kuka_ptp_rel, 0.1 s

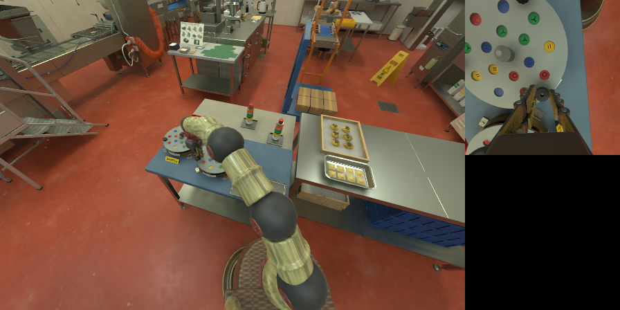R joints -32 46 20 56 0 57 150, 678 402 952, 0 0 -100, -88 47 0, 30. Torso joints 280. Camera 56 195 1764, 61 -2 -79, -2 -100 0

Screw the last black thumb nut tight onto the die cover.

PTP_REL {A1 -0.16, A2 -0.12, A3 0.08, A4 0.13, A5 -0.52, A6 -0.23, A7 -6.90}
GRIP(39.8)
